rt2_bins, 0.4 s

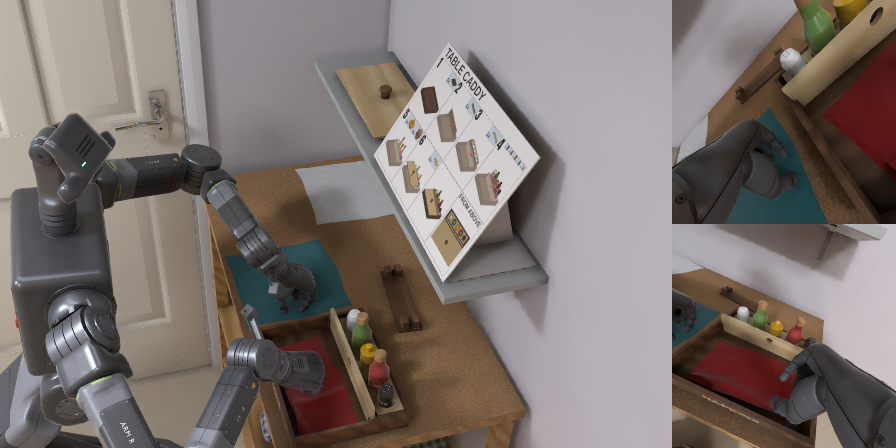R 414 -218 107, 0 31 -95, 100 1 0, 13, tips 15 27 124, 16 66 125, 7 44 74, -10 40 66, -22 39 59. L 471 64 18, -14 9 -99, -99 -1 14, 13, tips 15 -27 125, 15 -66 126, 6 -44 74, -10 -41 66, -22 -39 59. Base. Camera 142 -1325 1468, 22 73 -64, 96 -28 2

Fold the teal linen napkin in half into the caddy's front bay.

0 134 158 127 128 128 128 121 128 112 128 128 143 128 128 128 128 128 128 128 128 128 128 128 145 144 118 125 129 121 128 144 128 128 115 127 128 128 128 128 128 128 128 128 128 128 128 128
